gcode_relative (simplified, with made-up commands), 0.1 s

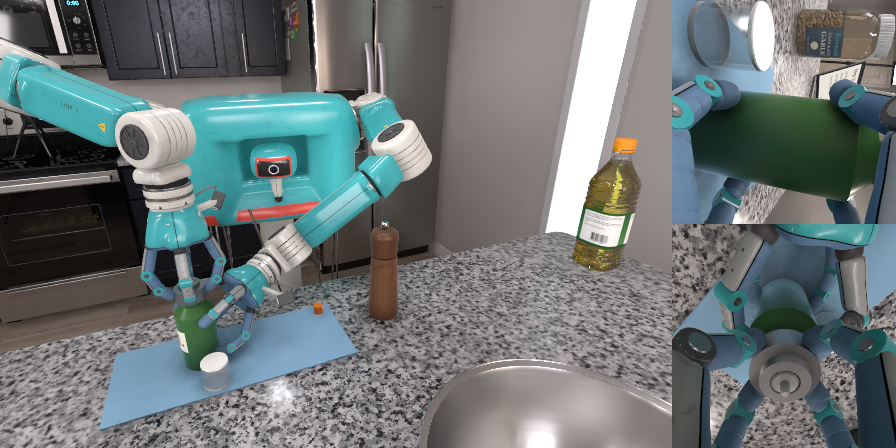R 505 -192 132, 1 1 -100, 100 8 1, 36, tips 0 -24 123, 24 0 122, 0 26 123, -25 0 122. L 502 -189 58, 59 -76 -25, 67 30 68, 72, tips 0 45 123, 44 0 123, 0 -41 123, -41 0 123. Base. Camera 1014 -120 410, -89 26 -37, 29 96 -3

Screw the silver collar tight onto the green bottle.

T1 G91 G1 X-0.7 Y1.0 Z-0.2 A-0.1 B0.1 C-11.1 S21.2
T2 G91 G1 X0.0 Y0.0 Z0.0 A0.0 B0.0 C0.0 S57.6
T2 M100 (middle) 1.0 0.2 -1.3
